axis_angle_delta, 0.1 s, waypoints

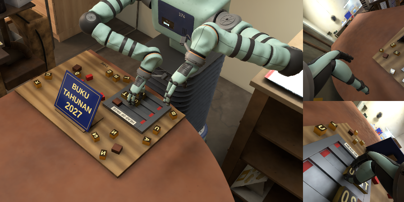R 385 38 788, 0 1 -100, 100 -1 0, 25, tips 13 20 104, 17 58 105, 4 58 105. L 485 279 1070, 0 0 -100, -100 0 0, 81, tips 13 10 103, 18 -89 104, 3 -90 105. Base. Camera 1137 648 1771, -58 -41 -71, -64 76 9

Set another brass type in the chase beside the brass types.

right rotation: -0.16 0.99 -0.03 0.4; gripper: 1.1; thumb: 0.0 1.1 -0.2; index: 0.0 -0.7 -0.2; middle: 0.0 -0.3 -0.1
left position: 0.1 -0.2 -0.4; rotation: 0.56 -0.83 0.04 0.1; thumb: 0.0 -0.2 0.1; index: 0.0 0.2 0.1; middle: 0.0 0.3 0.0
base: 0.0 0.1 0.0
